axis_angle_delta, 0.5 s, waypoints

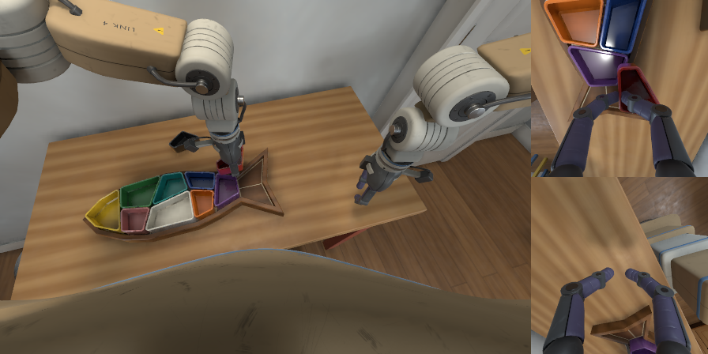R 292 -236 958, 0 0 -100, -94 35 0, 16, tips 0 -16 146, 0 16 147. L 360 81 959, 3 1 -100, 97 25 3, 0, tips 0 8 145, 0 -6 146. Base. Head 0 63. Camera 81 -1 1452, 45 0 -89, 0 -100 0

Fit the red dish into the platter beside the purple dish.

right position: 0.0 0.0 0.0; rotation: 0.76 0.64 -0.06 0.2; gripper: 1.6; thumb: 0.0 0.0 0.0; index: 0.0 0.0 0.0
left position: -1.5 -4.9 0.1; rotation: -0.11 -0.18 -0.98 0.4; gripper: 0.0; thumb: 0.0 -2.9 -1.9; index: 0.0 3.9 -3.1
base: 0.0 0.0 0.0
